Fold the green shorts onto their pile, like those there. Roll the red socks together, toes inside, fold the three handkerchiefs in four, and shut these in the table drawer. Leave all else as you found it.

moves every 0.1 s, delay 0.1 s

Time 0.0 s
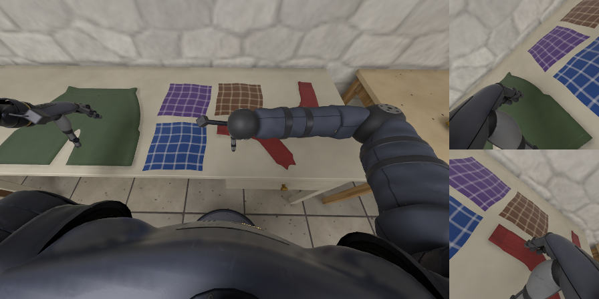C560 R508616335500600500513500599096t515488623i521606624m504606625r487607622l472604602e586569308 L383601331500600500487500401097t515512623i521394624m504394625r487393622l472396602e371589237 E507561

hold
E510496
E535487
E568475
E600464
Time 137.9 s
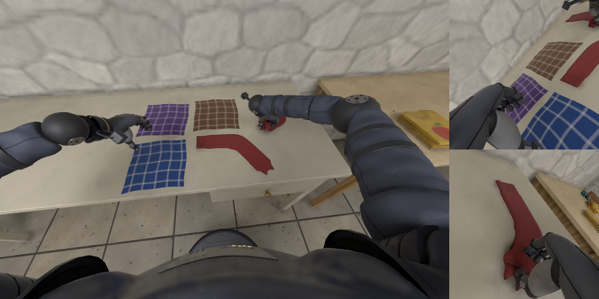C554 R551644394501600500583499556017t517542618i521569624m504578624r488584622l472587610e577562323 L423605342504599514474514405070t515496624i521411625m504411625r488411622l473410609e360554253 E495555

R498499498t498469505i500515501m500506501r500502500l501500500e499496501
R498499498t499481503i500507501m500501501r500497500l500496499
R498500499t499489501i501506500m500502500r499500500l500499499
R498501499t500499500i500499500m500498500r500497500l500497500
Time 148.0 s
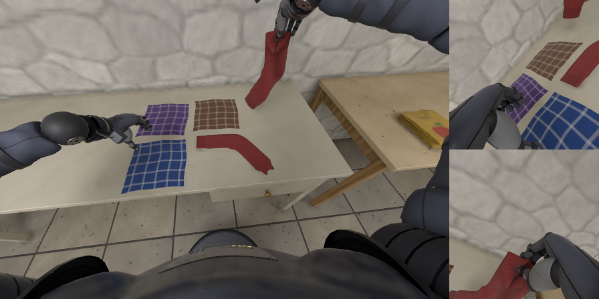C554 R542547398506593537514463592000t516547621i522559626m504556625r487552622l472554609e599519306 L423604342504599514474514405070t515496624i521411625m504411625r488411622l473410609e360554253 E495555

R487500497500494500500
R475500495500489500500
R470501494499487499500e494497503
R470501495499487500500e494497503
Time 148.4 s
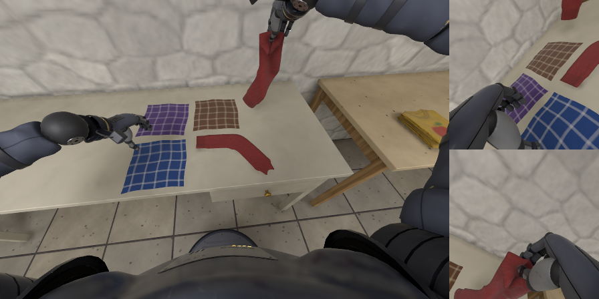C554 R533547397501593537502463593000t516547621i522559626m504556625r487552622l472554609e597518307 L423604342504599514474514405070t515496624i521411625m504411625r488411622l473410609e360554253 E495555

R471500495499486500500e495501504
R472502494499486500500e494502505
R472502494500487500500e493501505
R471502495500487500500e493501505
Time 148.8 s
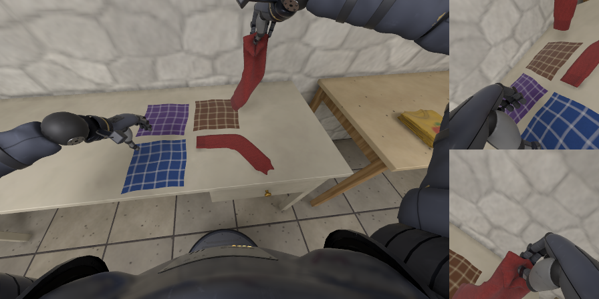C554 R521548394494593535483464592000t516547621i522558626m504556625r487552622l472554609e594519309 L423605342504599514474514405070t515496624i521411625m504411625r488411622l473410609e359554253 E495555

R470502495499486500500
R471502495499487501500
R472502495499487501500
R472503495499486500500
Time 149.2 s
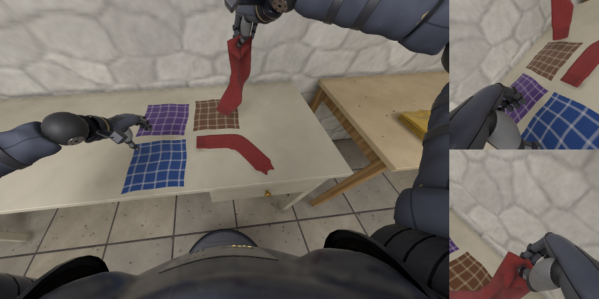C554 R507549392487594532465465587000t516547621i522558626m504556625r487552622l472554609e591520312 L423605342504599514474514405070t515496624i521411625m504411625r488411622l473410609e360554253 E495555

R471503495499487500500
R470504495499487499500t504525487i497480491e486501507
R471504495499487499500e485501507
R471505494499487499500i499479491e484503508
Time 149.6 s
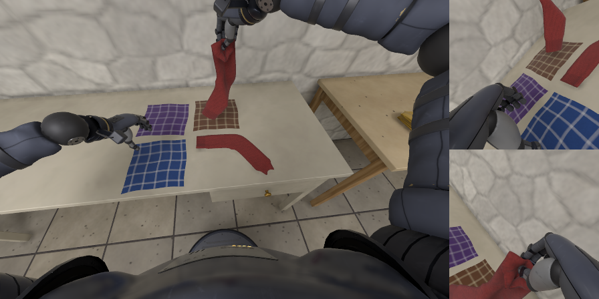C554 R494551390483595527448468579000t513548621i518559626m503557625r487552622l472554609e584521316 L423605342504599514474514405070t515496624i521411625m504411625r488411622l473410609e360554253 E495555

R471506495499487499500m501491496
R471507496499487499500t505524486
R471508495498487499500
R471508495498487499500r500499500l500499500
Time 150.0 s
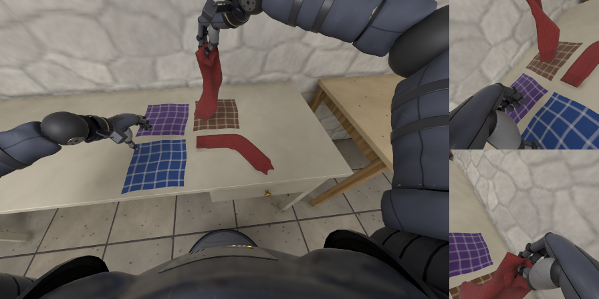C554 R481554388479595521432470568000t516548621i526558626m504557625r487552622l472554609e576524320 L423604342504599514474514405070t515496624i521411625m504411625r488411622l473410609e360554253 E495555

R471508495499487499500
R474508495499488499500
R484505497499493500500
hold
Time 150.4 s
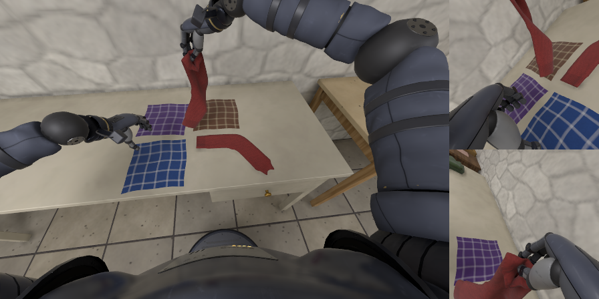C554 R471557386478596516422473556000t516548621i526558626m504557625r487551622l472553609e568529324 L423605342504599514474514405070t515496624i521411625m504411625r488411622l473410609e360554253 E495555

hold
hold
hold
hold
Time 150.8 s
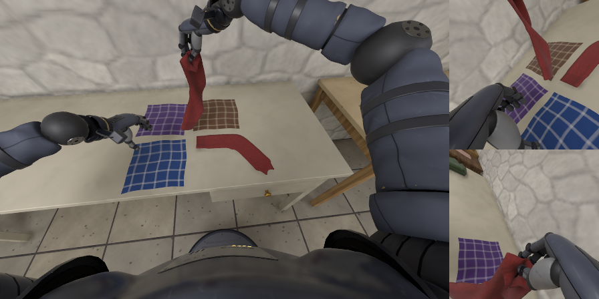C554 R471557386477596516422472556000t516548621i526558626m504557625r487551622l472553609e568529324 L423604342504599514474514405070t515496624i521411625m504411625r488411622l473410609e359554253 E495555

hold
hold
hold
hold
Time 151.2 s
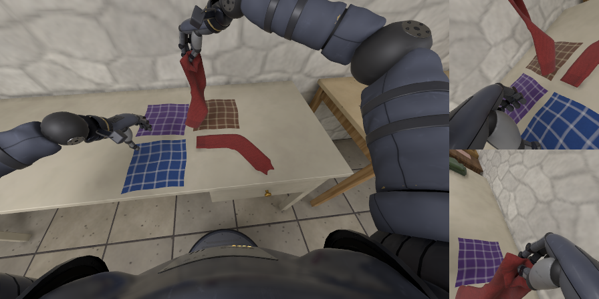C554 R471557386477596516422472556000t516548621i526558626m504557625r487551622l472553609e568529324 L423605342504599514474514405070t515496624i521411625m504411625r488411622l473410609e360554253 E495555

hold
hold
hold
hold
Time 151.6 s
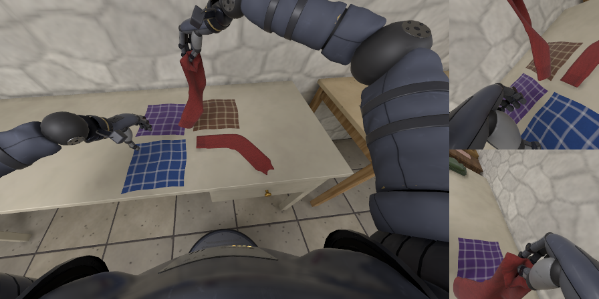C554 R471557386477596516422472556000t516548621i526558626m504557625r487551622l472553609e568529324 L423605342504599514474514405070t515496624i521411625m504411625r488411622l473410609e360554253 E495555

hold
hold
hold
hold
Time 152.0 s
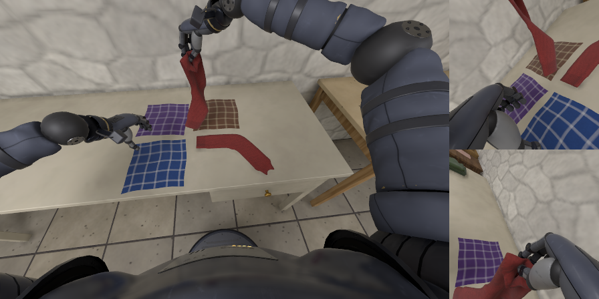C554 R471557386477596516422472556000t516548621i526558626m504557625r487551622l472553609e568529324 L423605342504599514474514405070t515496624i521411625m504411625r488411622l473410609e360554253 E495555

hold
hold
hold
hold
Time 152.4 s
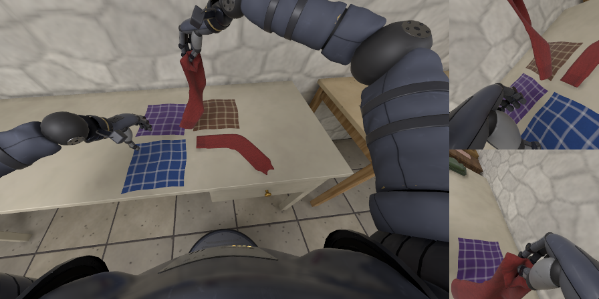C554 R471557386477596516422472556000t516548621i526558626m504557625r487551622l472553609e568529324 L423605342504599514474514405070t515496624i521411625m504411625r488411622l473410609e360554253 E495555

hold
hold
hold
hold
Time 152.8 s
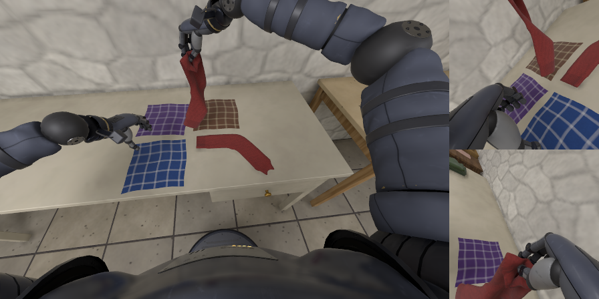C554 R471557386477596516422472556000t516548621i526558626m504557625r487551622l472553609e568529324 L423605342504599514474514405070t515496624i521411625m504411625r488411622l473410609e360554253 E495555

hold
hold
hold
hold
